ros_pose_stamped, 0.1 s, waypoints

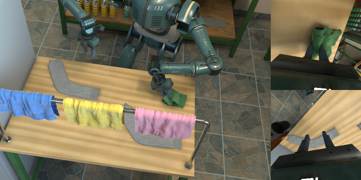R 447 -178 974, 0 0 -100, 17 99 0, 44. L 390 283 823, -5 48 -88, -8 87 48, 19. Base. Camera 1440 508 2210, -57 -23 -79, -45 89 7
right_pose: {position: {x: 0.4467, y: -0.1779, z: 0.9736}, orientation: {x: 0.083, y: 0.997, z: 0.001, w: 0.000}}
right_gripper: {position: 0.0438}
left_pose: {position: {x: 0.3902, y: 0.2833, z: 0.8228}, orientation: {x: 0.046, y: -0.968, z: -0.246, w: 0.012}}
left_gripper: {position: 0.0192}
base: {forward: 0.0000, left: 0.0000, turn_left: 0.000}

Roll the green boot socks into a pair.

right_pose: {position: {x: 0.4468, y: -0.1777, z: 0.9736}, orientation: {x: 0.084, y: 0.996, z: 0.000, w: 0.000}}
left_pose: {position: {x: 0.3891, y: 0.2874, z: 0.8329}, orientation: {x: 0.057, y: -0.980, z: -0.190, w: 0.013}}
left_gripper: {position: 0.0148}
base: {forward: 0.0002, left: -0.0001, turn_left: 0.000}
